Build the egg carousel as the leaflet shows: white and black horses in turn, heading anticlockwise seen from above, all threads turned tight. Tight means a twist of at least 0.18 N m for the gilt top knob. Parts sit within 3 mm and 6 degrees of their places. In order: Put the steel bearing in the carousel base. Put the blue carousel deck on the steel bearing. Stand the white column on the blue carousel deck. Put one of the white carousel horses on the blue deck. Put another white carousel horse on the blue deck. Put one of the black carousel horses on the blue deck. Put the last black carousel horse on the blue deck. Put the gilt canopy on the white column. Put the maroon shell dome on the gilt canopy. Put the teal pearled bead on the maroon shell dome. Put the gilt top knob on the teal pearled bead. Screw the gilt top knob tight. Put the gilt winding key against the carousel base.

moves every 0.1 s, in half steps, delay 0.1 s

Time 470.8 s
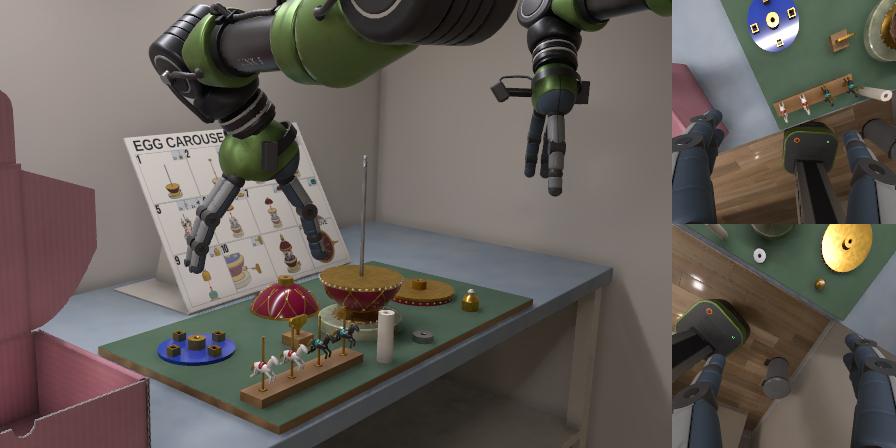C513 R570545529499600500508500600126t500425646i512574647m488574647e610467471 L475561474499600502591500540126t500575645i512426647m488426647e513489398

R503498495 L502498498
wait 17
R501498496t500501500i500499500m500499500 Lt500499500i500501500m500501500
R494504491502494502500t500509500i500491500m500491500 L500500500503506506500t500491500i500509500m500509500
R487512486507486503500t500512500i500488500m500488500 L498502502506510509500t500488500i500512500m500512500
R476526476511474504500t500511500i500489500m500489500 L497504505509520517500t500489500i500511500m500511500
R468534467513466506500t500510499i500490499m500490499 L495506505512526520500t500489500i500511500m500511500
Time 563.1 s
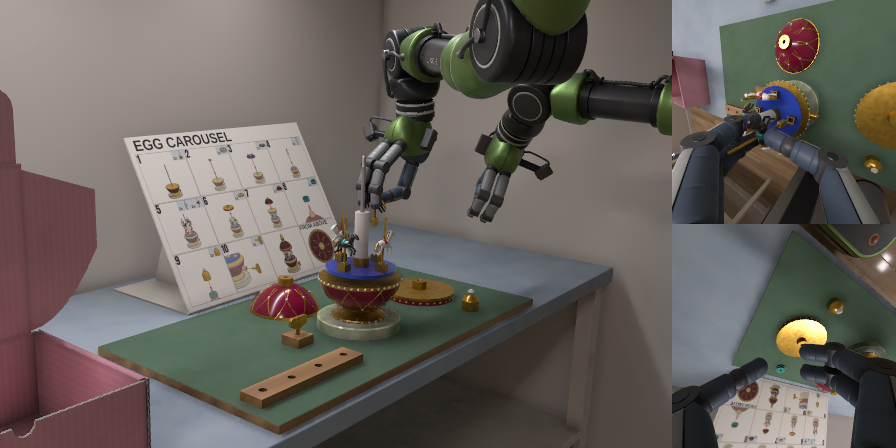C513 R555572582466594502493500400030t500476630i512523631m488523631e639512506 L515563548466586461554552566003t500489634i512467647m488469647e547499475

L497526482
hold
L497502496
hold
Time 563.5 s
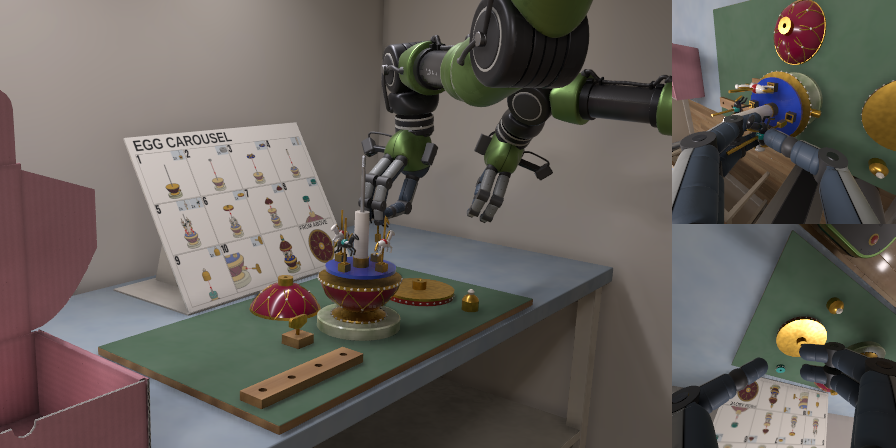C513 R555572582466594502493500400030t500476630i512523631m488523631e638512506 L515567545468586459553552567003t500489634i512467647m488469647e547500473

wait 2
L502506498494504501500
L502514498490508504500
L504520497487512504500
L504520497489512504500
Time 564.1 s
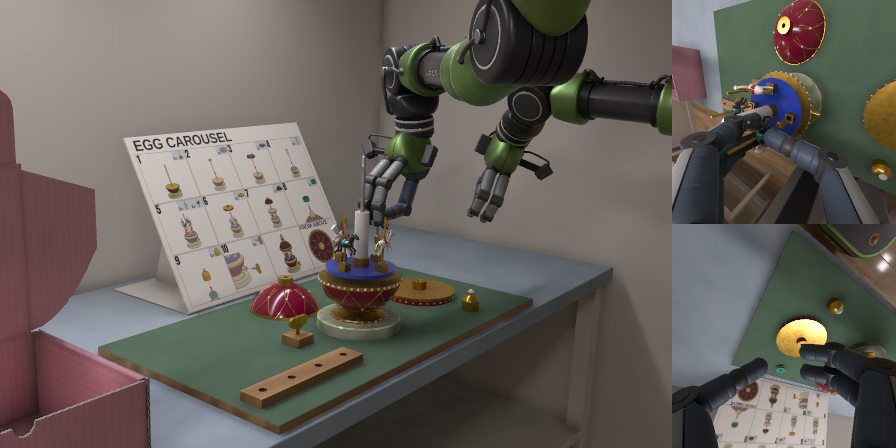C513 R555572582466594502493500400030t500476630i512523631m488523631e638512506 L515568545466584457554554564003t500489634i512467647m488469647e547498476

L504516497492508503500
L502514498
L501512496
L499510496
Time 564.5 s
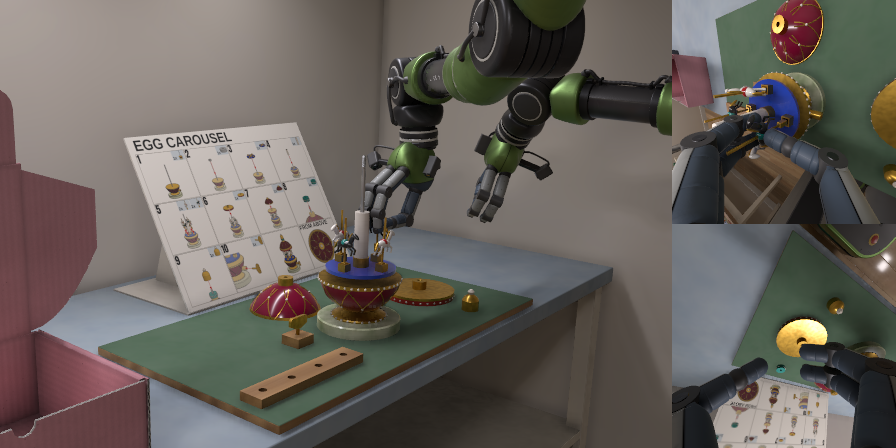C513 R555572582466594502493500400030t500476630i512523631m488523631e639512506 L515572545463581455556558559003t500489634i512467647m488469647e548497478

hold
L500502498
hold
hold
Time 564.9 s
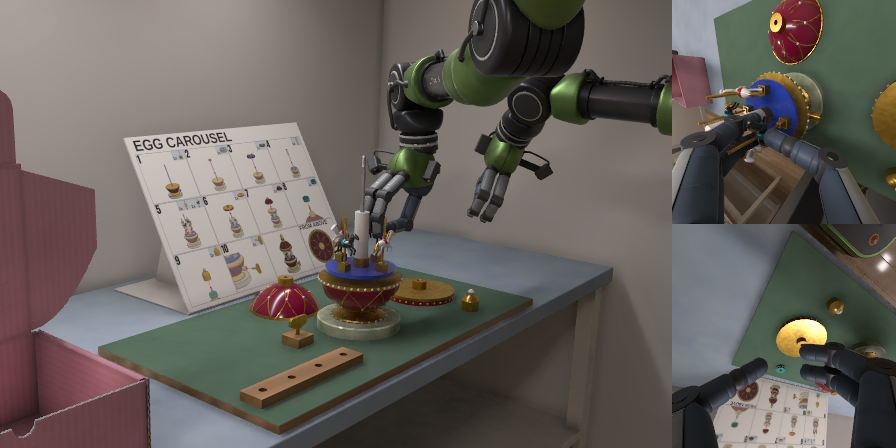C513 R555572582466594502493500400030t500476630i512523631m488523631e639512506 L515573545463581455556558559003t500489634i512467647m488469647e547497478

L502506498
L502510498
L502510498
L500504498
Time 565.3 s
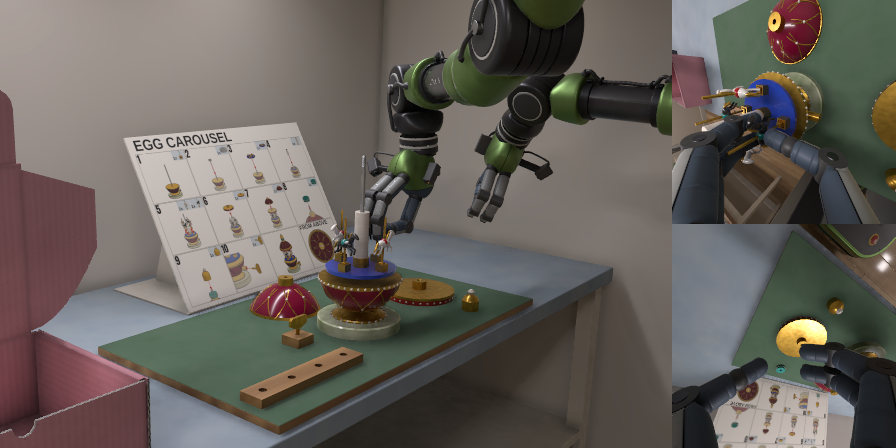C513 R555572582466594502493500400030t500476630i512523631m488523631e638512506 L515574545463581455556558559003t500489634i512467647m488469647e547497479

hold
hold
Lt500509506i500496500m500494500
Lt500515509i500493500m500490500
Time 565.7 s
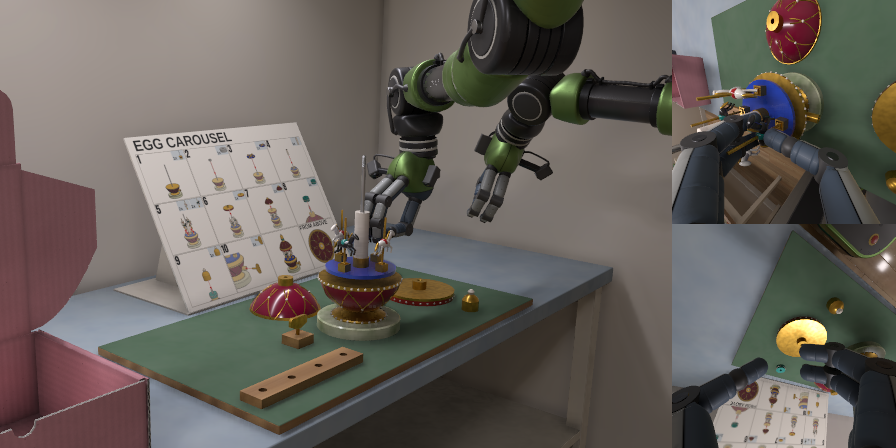C513 R555572582466594502493500400030t500476630i512523631m488523631e638512506 L515574545463581455556558559003t500489634i512467647m488469647e547497479

Lt500515509i500490500m500489500
Lt500512506i500495500m500494500
Lt500501500i500500499m500500499
Lt500496498i500503500m500503500
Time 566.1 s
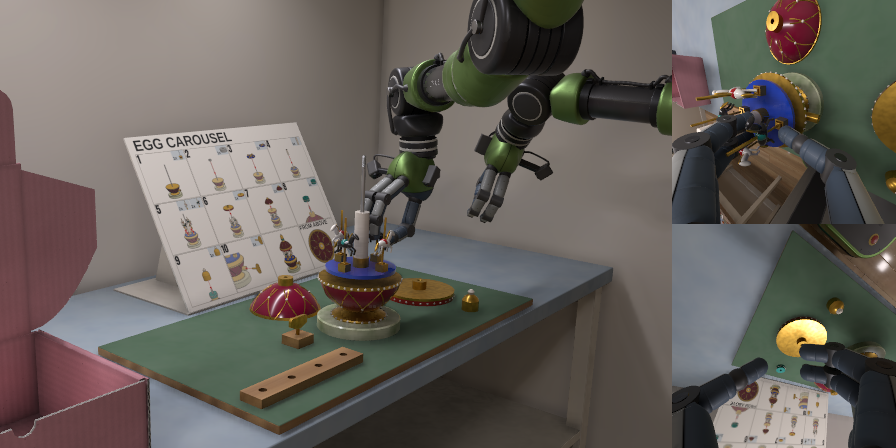C513 R555572582466594502493500400030t500476630i512523631m488523631e638512506 L515574545463581455556558559027t500504643i512459647m488459647e547497479

Lt500494497i500503500m500503500
hold
hold
hold
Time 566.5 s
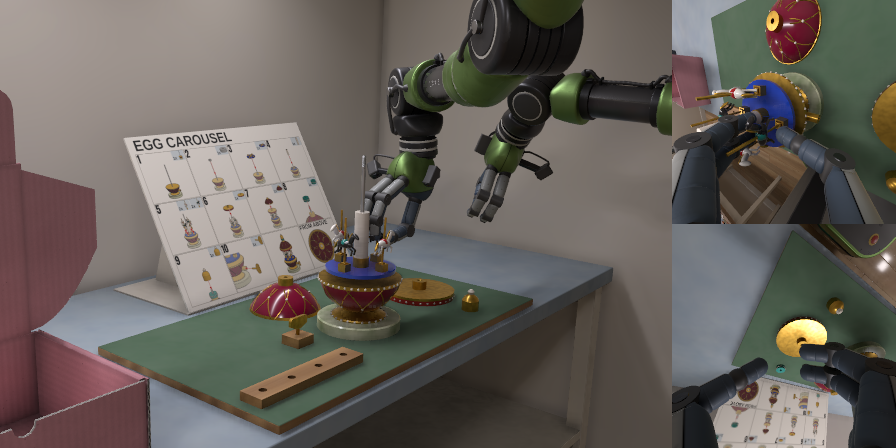C513 R555572582466594502493500400030t500476630i512523631m488523631e639512506 L515574545463581455556558559020t500500641i512462647m488462647e547497479

hold
hold
hold
Rt500493500i500507500m500508500 L502480498
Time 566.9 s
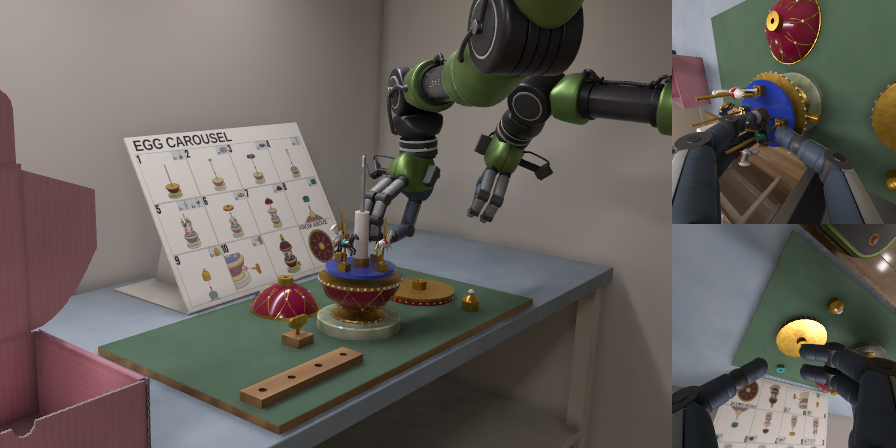C513 R555572582466594502493500400030t500476630i512523631m488523631e639512506 L515574545463581455556558559019t500499641i512462647m488462647e547497479

R499500496 L502460498
R489506494498500500500 L502434500
R474516490496498499500 L503418504500502500500
R453528484494496499500 L508416521500504502500
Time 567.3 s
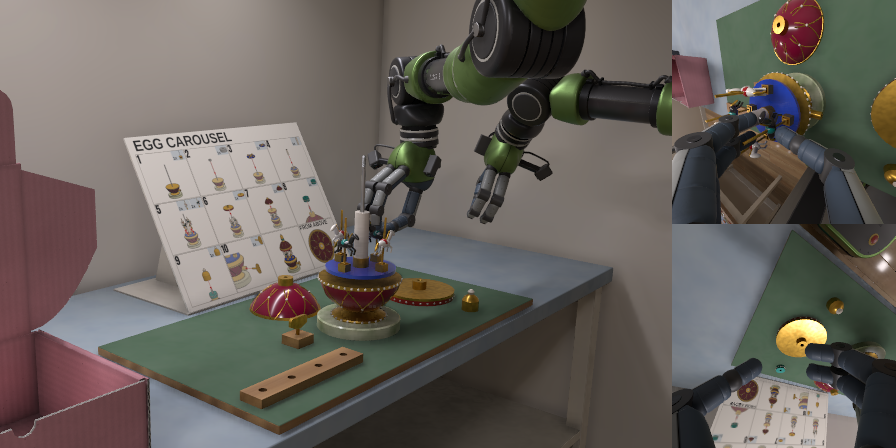C513 R554573581466594502493499400044t500469630i512529631m488530631e638512507 L515567546463581456556558559019t500499641i512462647m488462647e548498477

R434540479492494499500 L507422539503510504500
R421550475490494500500 L474436551510526509500
R414554474488494500500 L434450554515544514500
R418554473488494498500 L403458551518556521500
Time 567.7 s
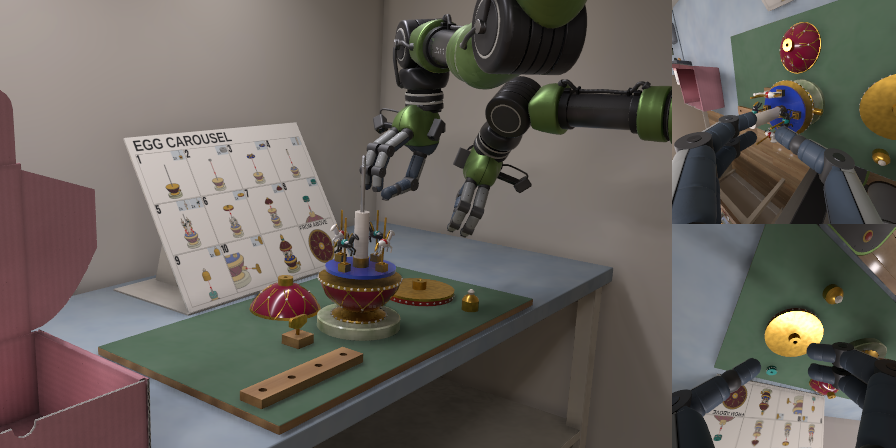C513 R543580578466594496496494400045t500469630i512530631m488531631e629513514 L514555553456581462560558556019t500499641i512462647m488462647e548496480

R427550474488494498500 L392460547518562525500
R448544480492494499500 L390456543517564530500
R469534487 L391452539514568532500
R488522492 L393446536510572537500
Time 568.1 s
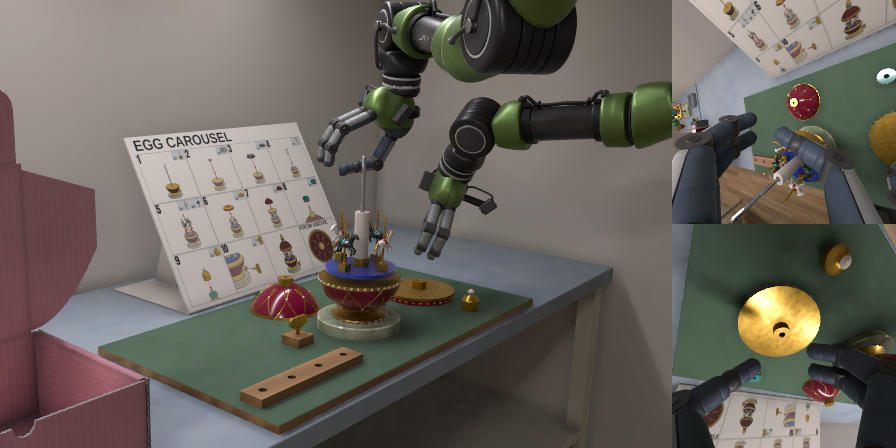C513 R531589574468594489499488401045t500469630i512530631m488531631e620512519 L495548562436576490568562538019t500499641i512462647m488462647e544497477

L394444532507574541500
L403446527501576544500
L412450517498576547500
L422454507492576548500
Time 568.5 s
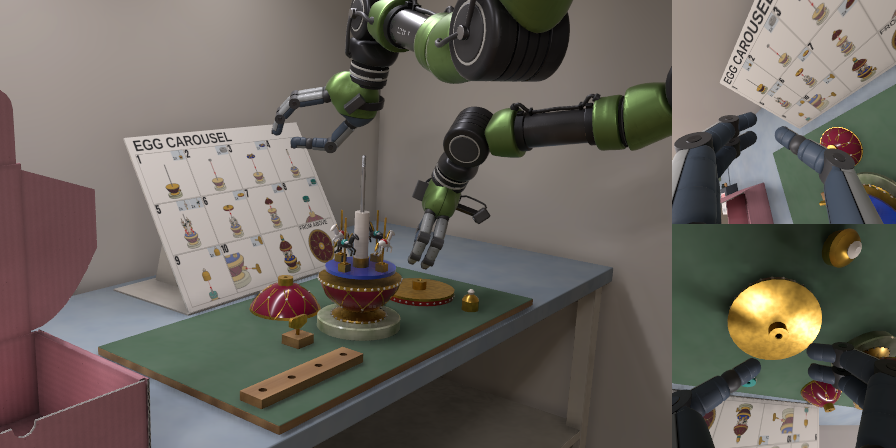C513 R530591574467594488500488401045t500469630i512530631m488531631e620512520 L478540568424561520564575515019t500499641i512462647m488462647e542499474

L435460497486576549500
L447468489480574550500
L460480478476572551500
L470490469472570549500
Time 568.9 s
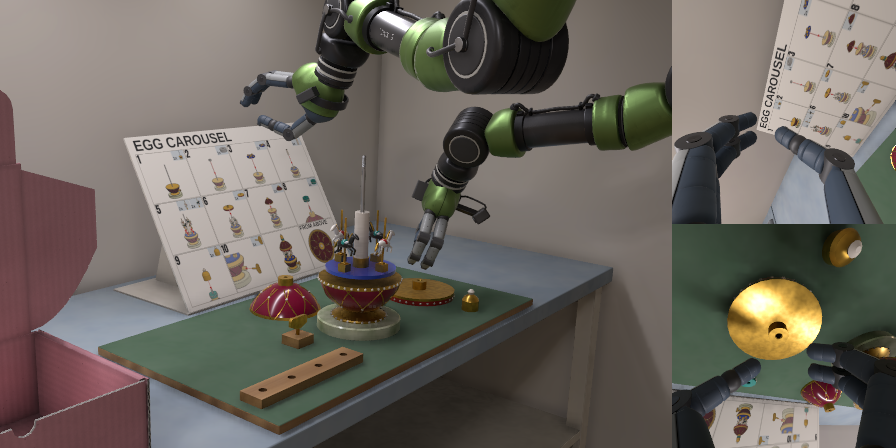C513 R530591574467594488500488401045t500469630i512530631m488531631e620512520 L465532569426540554536591481019t500499641i512462647m488462647e540503465

L479502459468570548500
L489514449463568547500
L496526438459566545500
L504536428457564544500
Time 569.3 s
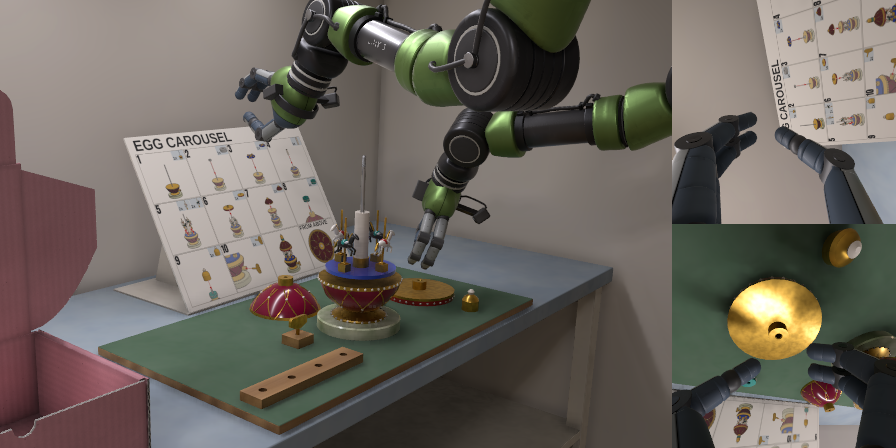C513 R530591574467594488500488401045t500469630i512530631m488531631e620512520 L462532562443534575497590456019t500499641i512462647m488462647e542507455

L511546419452564543500
L517556408450562541500
L522562401447560537500
L525566394447556533500
